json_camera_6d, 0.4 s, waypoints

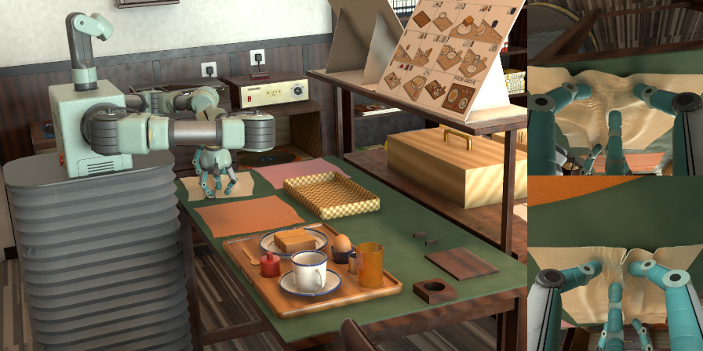R -135 40 2186, 5 84 54, -91 -18 38, 31, tips 0 -27 147, 22 14 146, -15 9 147. L -159 -7 2341, 13 99 6, 74 -14 66, 47, tips 0 33 146, 31 -23 146, -19 -11 147. Base. Camera 702, -6 -95 -30
{"right": {"position": [-0.135, 0.040, 2.186], "rotation": [-0.417, 0.510, -0.752, -0.907, -0.185, 0.378], "gripper": 0.031, "thumb": [0.000, -0.027, 0.147], "index": [0.022, 0.014, 0.146], "middle": [-0.015, 0.009, 0.147]}, "left": {"position": [-0.159, -0.007, 2.341], "rotation": [-0.658, 0.040, 0.752, 0.742, -0.136, 0.656], "gripper": 0.047, "thumb": [0.000, 0.033, 0.146], "index": [0.031, -0.023, 0.146], "middle": [-0.019, -0.011, 0.147]}, "base": [0.000, 0.000, 0.000]}

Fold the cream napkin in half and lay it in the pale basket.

{"right": {"position": [-0.138, 0.047, 2.182], "rotation": [-0.422, 0.500, -0.756, -0.906, -0.196, 0.376], "gripper": 0.017, "thumb": [0.000, -0.020, 0.146], "index": [0.016, 0.010, 0.146], "middle": [-0.007, 0.004, 0.146]}, "left": {"position": [-0.162, -0.001, 2.348], "rotation": [-0.665, 0.036, 0.746, 0.738, -0.123, 0.664], "gripper": 0.044, "thumb": [0.000, 0.034, 0.147], "index": [0.035, -0.020, 0.146], "middle": [-0.013, -0.008, 0.147]}, "base": [0.000, 0.000, 0.000]}
